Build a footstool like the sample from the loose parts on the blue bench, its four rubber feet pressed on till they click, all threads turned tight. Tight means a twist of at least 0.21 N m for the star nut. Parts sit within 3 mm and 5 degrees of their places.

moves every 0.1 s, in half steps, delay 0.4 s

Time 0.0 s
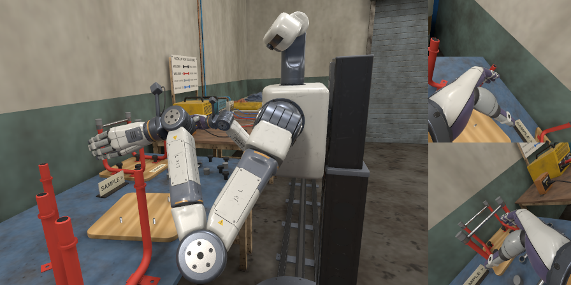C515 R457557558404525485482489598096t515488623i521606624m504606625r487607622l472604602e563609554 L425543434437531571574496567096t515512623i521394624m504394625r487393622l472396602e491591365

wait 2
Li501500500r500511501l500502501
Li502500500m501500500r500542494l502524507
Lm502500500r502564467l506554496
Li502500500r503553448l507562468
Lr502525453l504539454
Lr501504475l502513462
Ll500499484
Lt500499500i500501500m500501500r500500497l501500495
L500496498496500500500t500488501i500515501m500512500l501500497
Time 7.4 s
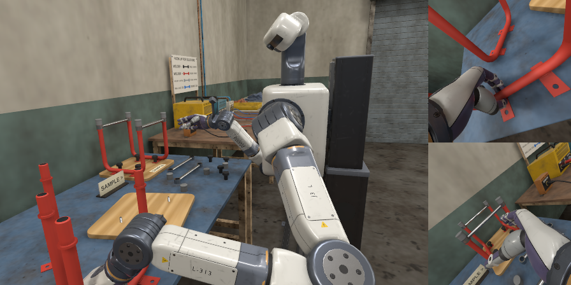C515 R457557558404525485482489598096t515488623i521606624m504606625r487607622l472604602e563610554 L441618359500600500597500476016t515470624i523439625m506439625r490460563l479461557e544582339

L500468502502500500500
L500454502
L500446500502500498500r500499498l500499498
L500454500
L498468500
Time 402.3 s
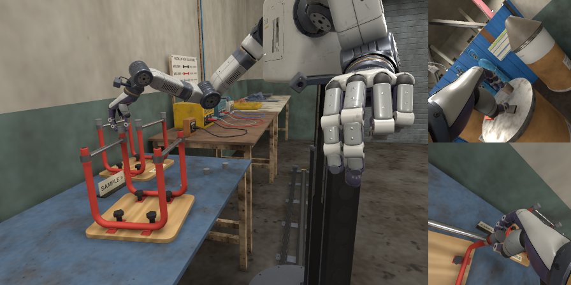C515 R409546495500600500408500540022t513528624i524564625m507566624r490543556l478542551e491523540 L534526314481582447551555566040t515481624i523426626m506425625r490460566l479461560e531425353

R498500500500514500500t502509498
Rt502508498m500497499
hold
Rt502509498
Rt502510497r500500501l500500501
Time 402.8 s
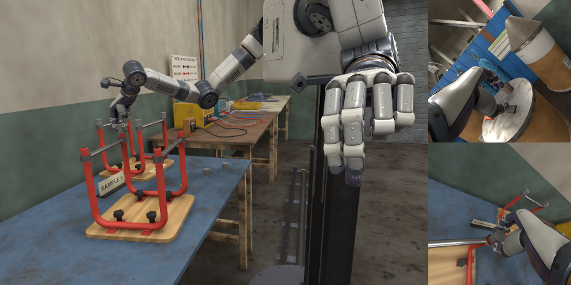C515 R409546495500600500425500566022t514528624i524564625m506566625r490543556l478542551e488521532 L534526314481582447551555567040t515481624i523426626m506425625r490460566l479461560e531425353

R500504500t502516495i499493498m500494497
R500510502t502519494i498491498m500492497
R500518502
R500526502t503521494i498490497m500491497r500500499l500500499
R500532502500500500500t503524492i498488496
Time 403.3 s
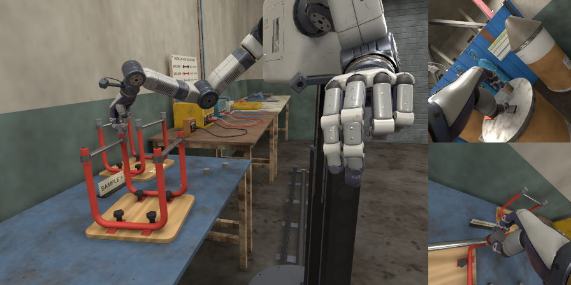C515 R409546495500600500425500566022t514528624i524564625m506566625r490543556l478542551e488521532 L534526315481582447551555566040t515481624i523426626m506425625r490460566l479461560e531425353

R498532502t503526491i498487496m500489496
R498524502m500490496
R500526502
R498528502
R498526502
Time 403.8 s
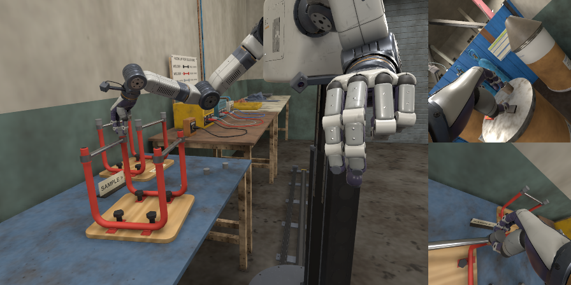C515 R409550495499600500425499566020t515529624i524564625m506565624r490543556l478542551e489523532 L534526314481582447551555567040t515481624i523426626m506425625r490460566l479461560e531425353

R498520502
R498512502
R498504502
R498498502
R498494502
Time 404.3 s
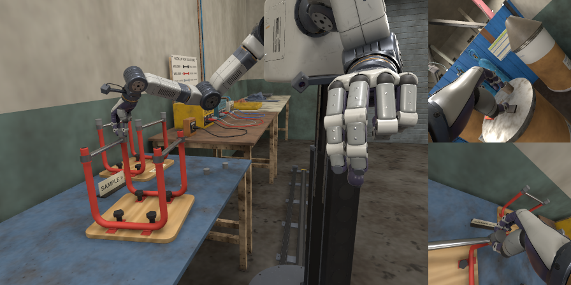C515 R409551495498600500425499566020t515528624i524563625m505564623r490543556l478542551e490523532 L535526314481582447551555566040t515481624i523426626m506425625r490460566l479461560e531425353

R498490502
R500490502
hold
hold
hold
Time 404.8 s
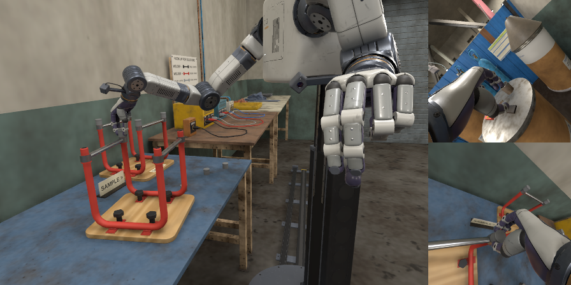C515 R409550495499600500425499566021t515528624i524564625m505565624r490543556l478542551e490523532 L534526314481582447551555566040t515481624i523426626m506425625r490460566l479461560e531425353

R498496502
R498500502t502521493i498490497m500492497
Rt501507498i499497499m500498499
Rt500499500i500501500m500501500
Rt500497500i500504500m500503500
Rt500496500i500506500m500505500
Rt500491500i500511500m500512501r500498504l501498504
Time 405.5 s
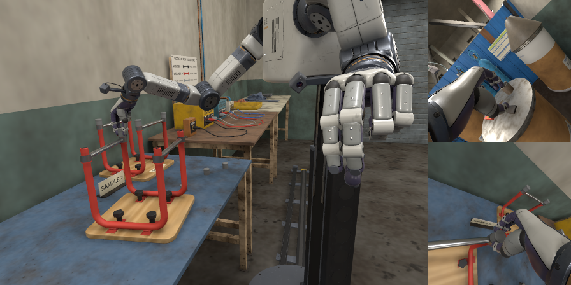C515 R409550495499600500425499566021t515528624i524564625m505564624r490543556l478542551e490523532 L534526314481582447551555567040t515481624i523426626m506425625r490460566l479461560e531425353

Rt501491499m501508501r500499504l500499503
Rt500495500i500505500r500498507l501498506
Rt500499500
Rt500502500r500500504l500500503
Rr500500502l500500502
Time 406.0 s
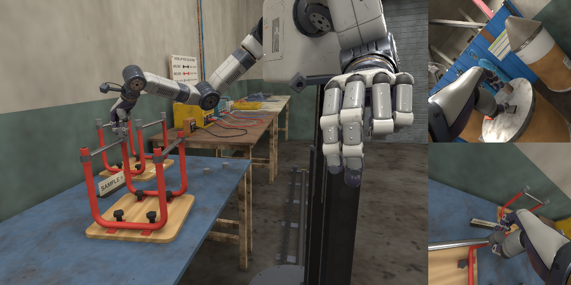C515 R409550495499600500425499566033t515522625i524570625m505570624r490542556l478541551e490523532 L534526315481582447551555566040t515481624i523426626m506425625r490460566l479461560e531425353

R502488500r500500502
R502476500
R500468500r500500502l501500501
R500472500e490486503
R498480498
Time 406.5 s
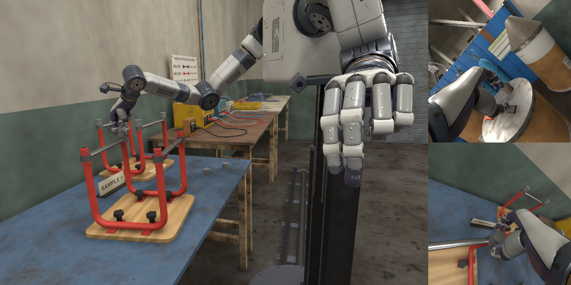C515 R409550495499600500425499566042t515518624i524575625m506575625r490541564l478540557e490523532 L534526315481582447551555566040t515481624i523426626m506425625r490460566l479461560e531425353

R500492500l500500501
hold
hold
hold
R502488504500496500500t500498500i500502500m500502500
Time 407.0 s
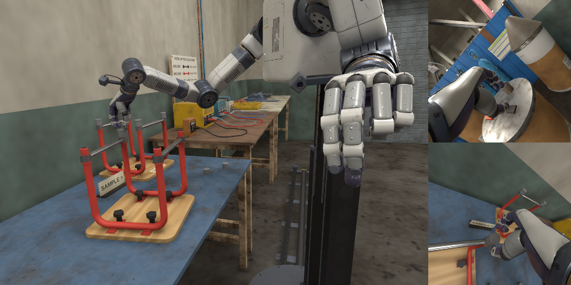C515 R409544495499600500425499566042t515518624i524575625m506575625r490541566l479539559e488520532 L534526315481582447551555566040t515481624i523426626m506425625r490460566l479461560e531425353

R507474511498488502500
R523454530495480506500
R540442552491472507500
R554436571489468511500
R565438584489466513500
R571446588491464515500e567506628
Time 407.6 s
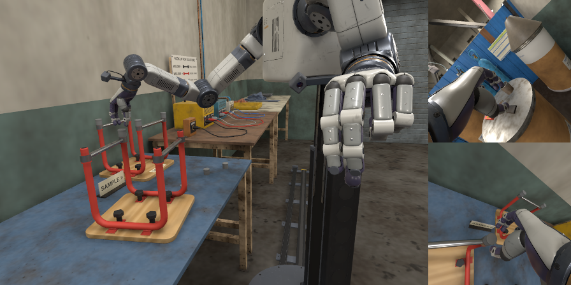C515 R410540496498600499421499562045t515517624i524577625m506577625r490541566l479539560e488520534 L534526314481582447551555567040t515481624i523426626m506425625r490460566l479461560e531425353

R570452590493464515500
R572462593495466516500
R574470595497466516500
R576482595499464514500
R575494589503464512500e642474595
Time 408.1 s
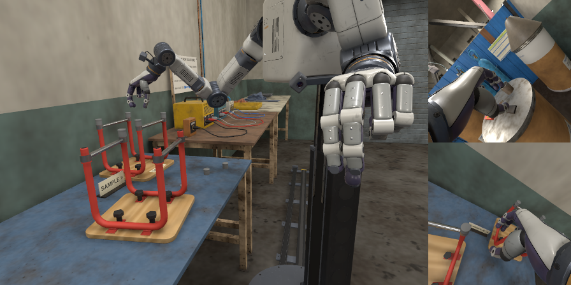C515 R425526515488599489407493537046t515516624i524577625m506577625r490541566l479539560e500524560 L534526315481582447551555566040t515481624i523426626m506425625r490460566l479461560e531425353

R573518583509464511500e650494555
R571542578513466507500e654502529
R568568568516470503500e643498514
R563584556516474499500
R559598541514476495500
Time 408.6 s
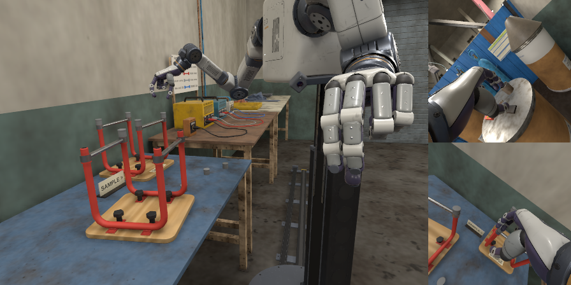C515 R443520538480597484402481507046t515516624i524577625m506577625r490541566l479539560e529518590 L534526315481582447551555566040t515481624i523426626m506425625r490460566l479461560e531425353

R555604533513480493500
R552610525511482493500
R551608518511484491500
R549610514509484491500
R547610512507486491500
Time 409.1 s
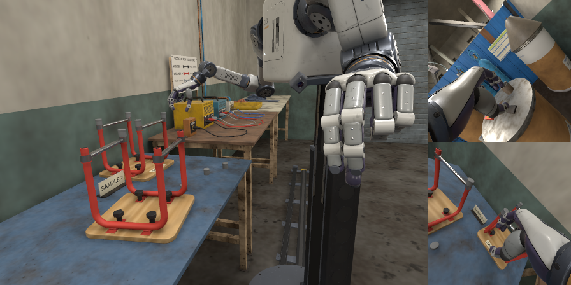C515 R460540553482598491404481480046t515516624i524577625m506577625r490541566l479539560e563518594 L534526315481582447551555566040t515481624i523426626m506425625r490460566l479461560e531425353

R545612512505486490500
R545612510505486490500
R541614508505488490500
R540614505503488490500
R534608505503488492500
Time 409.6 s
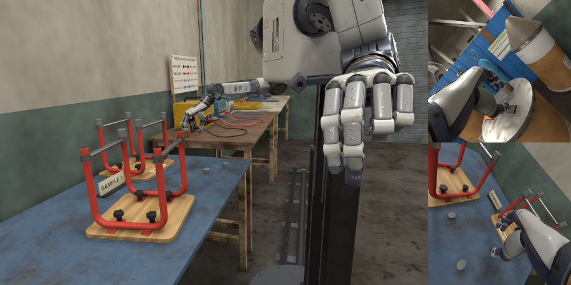C515 R474570557491600497407491464046t515516624i524577625m506577625r490541566l479539560e578514592 L534526315481582447551555567040t515481624i523426626m506425625r490460566l479461560e531425353

R528600504503488494500
R518576502502492496500
R510552501500494498500
R502526500
hold
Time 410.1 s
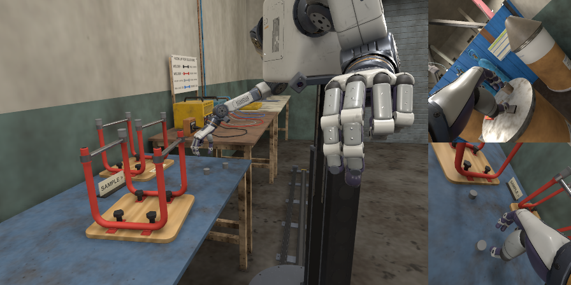C515 R483598559499600500411499454046t515516624i524577625m506577625r490541566l479539560e575515592 L534526315481582447551555567040t515481624i523426626m506425625r490460566l479461560e531425353

hold
hold
R500510500
R500522500500500498500e497514490
R500532502
R498536502
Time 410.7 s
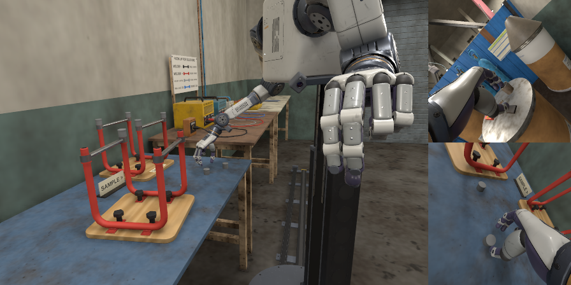C515 R485605559500600500412500452046t515516624i524577625m506577625r490541566l479539560e573516592 L534526315481582447551555566040t515481624i523426626m506425625r490460566l479461560e531425353

R498534502
R500530500
R500522500
R500516500
hold
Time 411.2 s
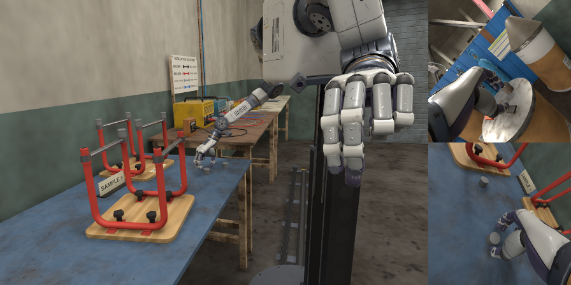C515 R484612559501600500412501452046t515516624i524577625m506577625r490541566l479539560e571519591 L534526315481582447551555567040t515481624i523426626m506425625r490460566l479461560e531425353

hold
R500500500
Rt500505500i500495500m500495500
hold
Rt500505500i500495500
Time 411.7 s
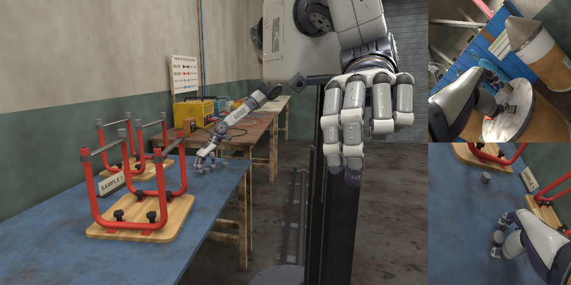C515 R484616559501600500412500452046t515516624i524577625m506577625r490541566l479539560e569521589 L534526315481582447551555566040t515481624i523426626m506425625r490460566l479461560e531425353

Rt500504500i500495500m500495500
Rt500504500i500495500
Ri500495500m500495500
Rt500504500i500495500m500495500
Rt500504500i500495500m500495500
Rt500504500i500495500m500495500
Rt500499500i499500500m500495500
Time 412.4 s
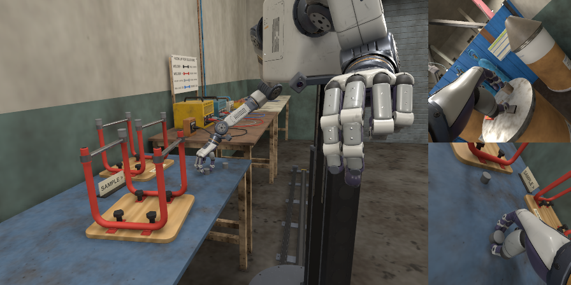C515 R484616559501600500412500452032t515523624i524569625m506570625r490541566l479539560e569521589 L534526315481582447551555566040t515481624i523426626m506425625r490460566l479461560e531425353

Rt500504499i499498499m500499499
Rt501509498i499496499m500498499r500500497l500500498
Rt501510498l501500497
Rt500507498i500497499
R500494500t500507499i499496499m500497499r500500497l501501497
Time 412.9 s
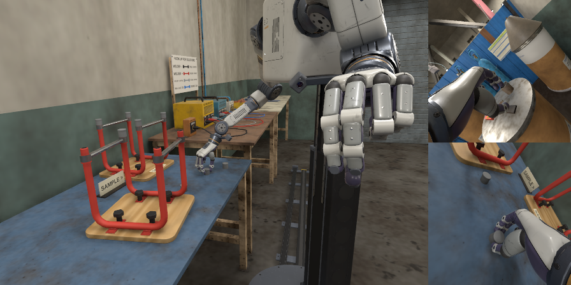C515 R484616559501600500412500452024t515525625i524565626m506564626r490541566l479539560e569521589 L534526315481582447551555566040t515481624i523426626m506425625r490460566l479461560e531425353

R500486500
R500470500r500500497l500500498
R500454500t500508499i500495499m500496499r500500497l500500498
R500452500
R500460500t500508498r500501497l500501498
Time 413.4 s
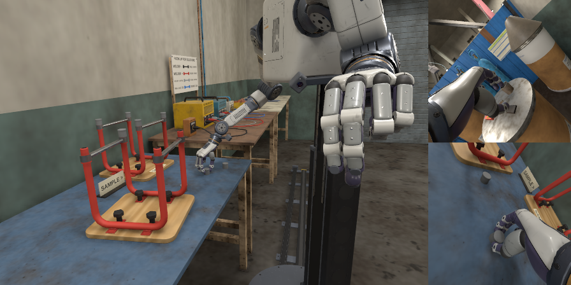C515 R484616559501600500412501452023t515527624i524565625m506565625r490541563l479540557e569521590 L534526315481582447551555566040t515481624i523426626m506425625r490460566l479461560e531425353

R500476500
hold
R500498498t501507498r499501498l500501499
hold
hold
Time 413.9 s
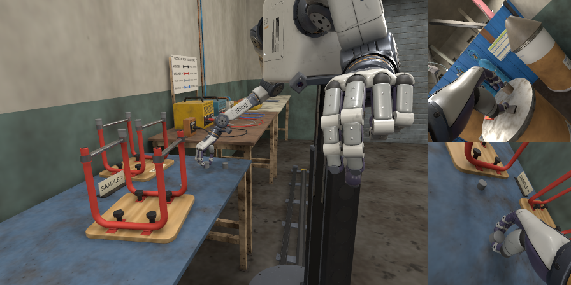C515 R485607559500600500412500452022t515527625i524564626m507564625r490541559l479540553e572517592 L534526315481582447551555566040t515481624i523426626m506425625r490460566l479461560e531425353

R496488496502500502500
R493474489503500508500
R484454471505500516500
R476438454506502527500
R467428439505502531500
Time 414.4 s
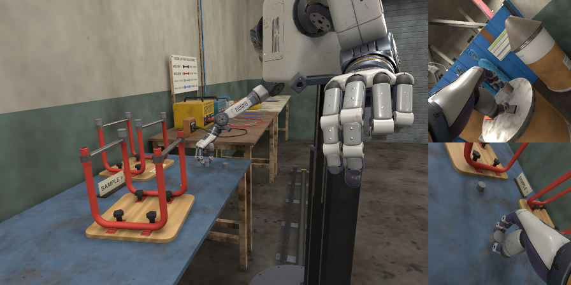C515 R484605559501600500412501452022t515527624i524564626m507564625r490542556l478542552e573516592 L534526315481582447551555566040t515481624i523426626m506425625r490460566l479461560e531425353

R464426435505498533500t501508498m499496498r500501500
R458424430501494530500l500500499
R458426432498490526500r500501499e499528466
R460426430494484518500e477518490
R462424430491482511500e457510510
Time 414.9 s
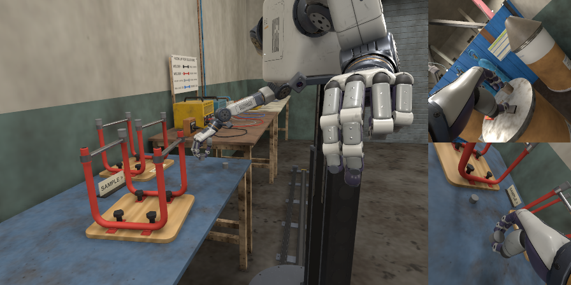C515 R479593551484599504413488452022t515527624i524564626m507564625r490542556l478542552e581521584 L534526315481582447551555566040t515481624i523426626m506425625r490460566l479461560e531425353

R468422429490480501500e442510519
R474422426490482495500e435516510
R481424422495488490500e428526494
R487424417497492484500e420534477
R493424415498498480500e409542462
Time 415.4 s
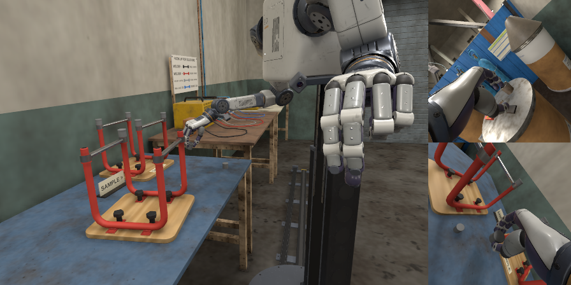C515 R468574533465594499422471445021t515527624i524564626m506564625r490543556l478542551e579528578 L534526315481582447551555566040t515481624i523426626m506425625r490460566l479461560e531425353

R497426413500500478500e398542449
R499428414504504476500e383540434
R501430414506506476500t500509498i499495498e372532421
R503434416508508477500t501510498i499494498m500495498e371522411
R503442422508508479500e380510407
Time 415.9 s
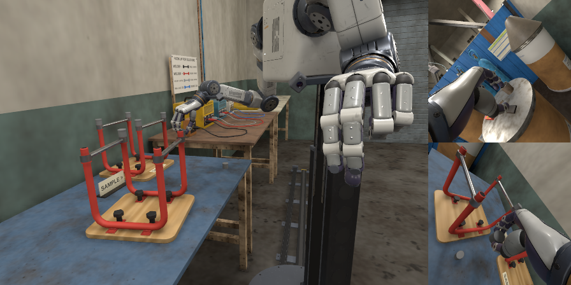C515 R464554513475597492425476439021t515527624i524564626m506564625r490543556l478542551e560535575 L534526315481582447551555566040t515481624i523426626m506425625r490460566l479461560e531425353

R503458440508506483500
R503476460505504488500
R504488482503500494500
hold
R500500502
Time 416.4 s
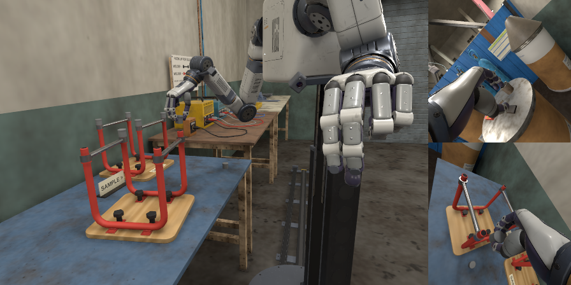C515 R465536490496600498418495443021t515528624i524563625m506563625r490543556l478542551e525542552 L534526314481582447551555566040t515481624i523426626m506425625r490460566l479461560e531425353

hold
hold
hold
R500510500
R500520500
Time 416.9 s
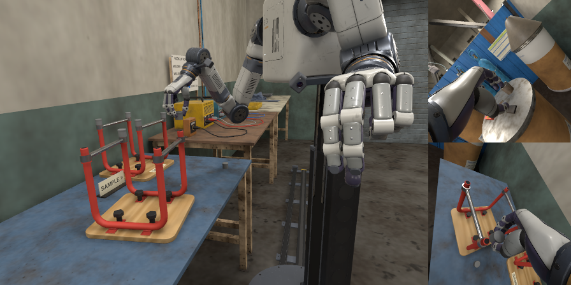C515 R466534487500600500418500443020t515528624i524563625m506563625r490543556l478542551e522542548 L534526315481582447551555566040t515481624i523426626m506425625r490460566l479461560e531425353

R500532500
R500536498500502500500
R500534498t500510498
R502528498
R500518500500506500500
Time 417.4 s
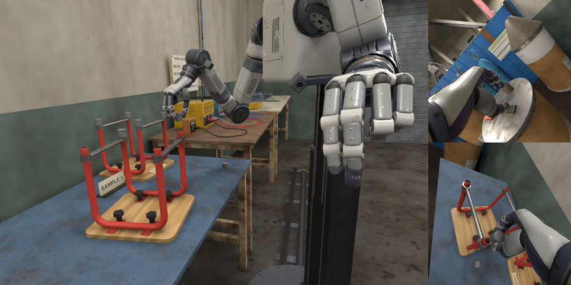C515 R466536486500600500418500443020t515528624i524563625m506563625r490543556l478542551e523542549 L534526314481582447551555566040t515481624i523426626m506425625r490460566l479461560e531425353

R500510500500512500500
R500506500500522500500
R500506500500530500500t500510498i499496499m500496499
R500506500500534500500t500508498m500497499
R500506500500534500500
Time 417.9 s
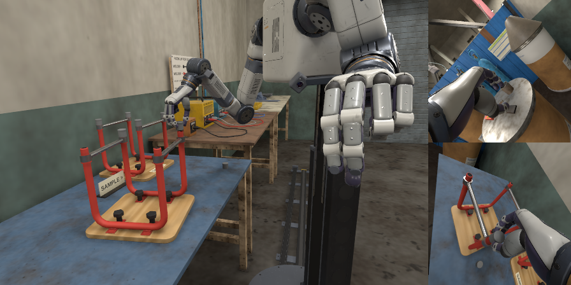C515 R466544486500600500416500446021t515527624i524563625m506563625r490543556l478542551e529544550 L534526315481582447551555566040t515481624i523426626m506425625r490460566l479461560e531425353

R500506500500534500500i499496499
R500506500500534500500
R500508500500530500500
R498506500502522500500e497500492
R498502500502512500500
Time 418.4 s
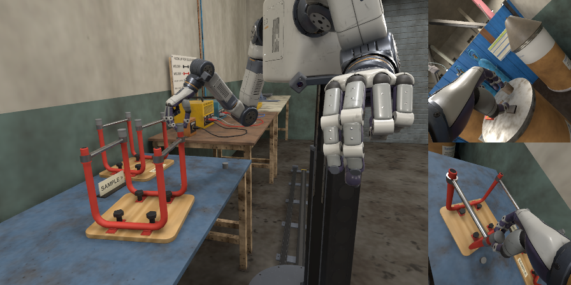C515 R466545486500600500406500467022t514526625i524564625m506564625r490543556l478542551e532546545 L534526315481582447551555566040t515481624i523426626m506425625r490460566l479461560e531425353

hold
hold
R500504500t502511497m500496498r500500501l501500501
R500510500t503517495i498492498m500493497
R500518500t503520494i498491497m500491496
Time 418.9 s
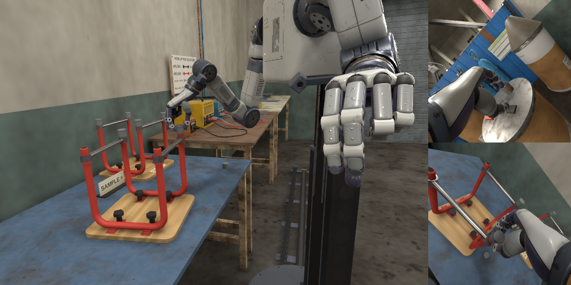C515 R466546486500600500401500489023t514526624i524564625m506564625r490543556l478542551e533547541 L534526314481582447551555567040t515481624i523426626m506425625r490460566l479461560e531425353

R498524500i498490497
R498526500t502520494i498489497r500500499l500500499
R498524500t501519494i499490497m500492497
R500526500t502523493i499490497m500491497
R498528500t502525492i498488496m500490497
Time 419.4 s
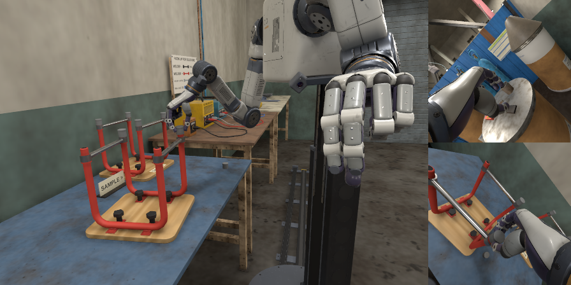C515 R466548486500600500401500489021t515527624i524564625m506564625r490543557l478542552e535547542 L534526315481582447551555566040t515481624i523426626m506425625r490460566l479461560e531425353

R498522500t503528491i498488496m500489496
hold
R500512500
R500506500
R498498500
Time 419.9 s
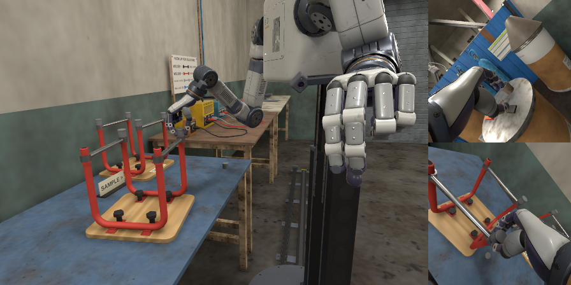C515 R466551486499600500401499489021t514527624i524562625m506563624r490543556l478542551e536547543 L534526315481582447551555566040t515481624i523426626m506425625r490460566l479461560e531425353

R498492500
R500488500
R500486500
R498488500
Rt503520494i498491497m500492497
